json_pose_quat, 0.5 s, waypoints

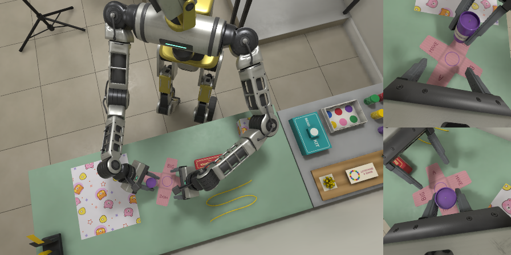R 591 14 63, 12 63 -76, 98 -18 0, 39. L 573 99 45, 24 -55 -80, -92 -39 -1, 94. Base. Camera 524 159 940, -22 -6 -97, -24 97 0
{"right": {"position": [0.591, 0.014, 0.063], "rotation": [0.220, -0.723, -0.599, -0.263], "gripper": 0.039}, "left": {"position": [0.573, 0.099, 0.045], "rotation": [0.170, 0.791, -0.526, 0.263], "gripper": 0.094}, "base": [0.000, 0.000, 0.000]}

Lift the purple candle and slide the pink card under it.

{"right": {"position": [0.572, 0.060, 0.035], "rotation": [0.243, -0.668, -0.661, -0.242], "gripper": 0.033}, "left": {"position": [0.573, 0.140, 0.052], "rotation": [0.209, 0.690, -0.657, 0.222]}}
